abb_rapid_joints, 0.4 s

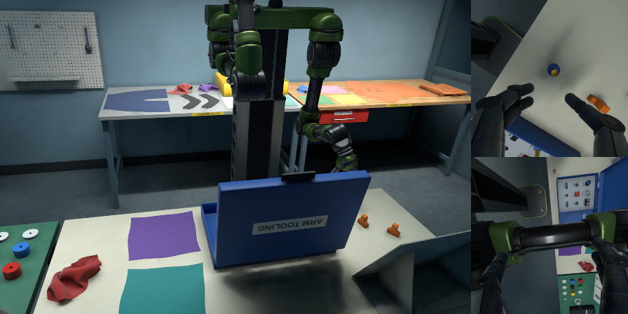R joints -1 80 128 -1 113 1, 264 -215 668, 0 0 -100, 100 0 0, 126, tips 0 -75 146, 12 74 147, -12 74 147. L joints -4 -18 130 -24 -79 -144, 391 241 100, 0 -1 -100, 82 57 0, 47, tips 0 33 145, 12 -32 147, -12 -32 147. Torso joints 658. Base. Camera 1546 -503 864, -87 21 -44, 21 98 3
T_ROB_R: MoveAbsJ [-1.2,79.8,127.8,-0.8,112.6,0.6], vmax, fine, tool0;
T_ROB_R: g_MoveTo 126.1;
T_ROB_R: Set_thumb [0.0,-74.8,145.6];
T_ROB_R: Set_index [11.5,73.6,146.7];
T_ROB_R: Set_middle [-11.5,73.6,146.7];
T_ROB_L: MoveAbsJ [-4.1,-18.1,129.9,-23.7,-79.5,-143.7], vmax, fine, tool0;
T_ROB_L: g_MoveTo 47.5;
T_ROB_L: Set_thumb [0.0,32.6,145.3];
T_ROB_L: Set_index [11.5,-32.0,146.7];
T_ROB_L: Set_middle [-11.5,-31.9,146.7];
Set_torso [657.7];
Set_base [0.0,0.0,0.0];

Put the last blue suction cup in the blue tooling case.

T_ROB_L: MoveAbsJ [1.4,-19.9,129.1,-22.8,-76.0,-145.1], vmax, fine, tool0;
T_ROB_L: g_MoveTo 47.9;
T_ROB_L: Set_thumb [0.0,32.7,145.2];
T_ROB_L: Set_index [11.5,-32.2,146.7];
T_ROB_L: Set_middle [-11.5,-32.1,146.7];
Set_base [0.0,-0.1,0.0];
